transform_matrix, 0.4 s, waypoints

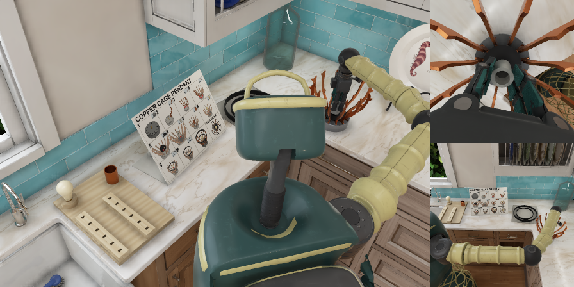R 818 -638 106, 0 0 -100, -94 33 0, 36. Base. Camera -445 257 1143, 72 -19 -66, -24 -97 1
matrix: -0.334 -0.942 -0.001 0.818 -0.942 0.334 0.002 -0.638 -0.002 0.001 -1.000 0.106; gripper: 0.036
base: 0.000 0.000 0.000

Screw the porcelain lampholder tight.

matrix: -0.390 -0.921 0.001 0.818 -0.921 0.390 0.002 -0.638 -0.002 0.000 -1.000 0.106; gripper: 0.027
